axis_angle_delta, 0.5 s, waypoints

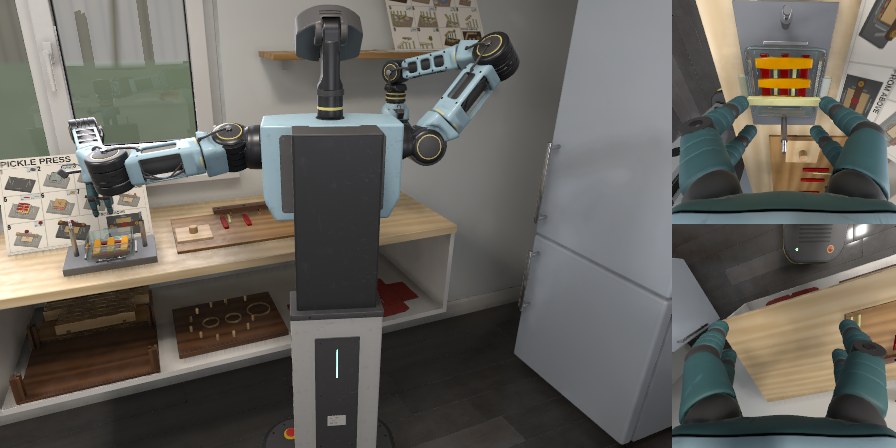R 348 -218 317, 0 0 -100, 0 100 0, 112, tips 19 -66 131, 19 66 131, -19 66 131, -19 -66 131. L 282 644 169, 1 -5 -100, 96 29 0, 72, tips 19 44 131, 19 -44 131, -19 -40 131, -19 39 131. Base. Camera -1078 95 656, 92 -9 -38, -9 -100 1

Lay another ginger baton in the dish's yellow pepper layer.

right position: 0.0 0.0 0.0; rotation: 0.89 -0.46 0.01 0.1; ring: 0.0 0.0 0.0
left position: 0.1 0.1 -6.2; rotation: 0.58 -0.09 0.81 0.6; gripper: 5.7; thumb: 0.0 -0.4 0.0; index: 0.0 0.6 0.0; middle: 0.0 0.0 0.0; ring: 0.0 0.0 0.0
base: 0.0 0.0 0.0
